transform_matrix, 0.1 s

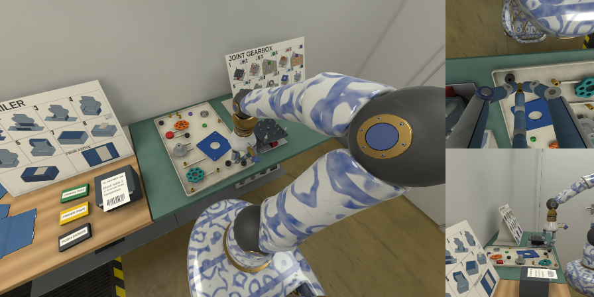R 308 -105 66, 0 0 -100, 56 83 0, 8, tips 0 -12 146, 11 6 146, -10 6 146. Base. Camera 6 118 613, 54 -27 -80, -45 -89 0
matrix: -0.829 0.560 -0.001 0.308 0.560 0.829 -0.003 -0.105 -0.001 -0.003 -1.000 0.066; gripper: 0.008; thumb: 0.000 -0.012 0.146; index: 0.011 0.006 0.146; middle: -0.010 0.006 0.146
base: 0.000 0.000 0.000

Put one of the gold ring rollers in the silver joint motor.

matrix: -0.749 0.663 -0.002 0.319 0.663 0.749 -0.003 -0.137 -0.001 -0.003 -1.000 0.095; gripper: 0.000; thumb: 0.000 -0.008 0.145; index: 0.006 0.004 0.144; middle: -0.005 0.003 0.143
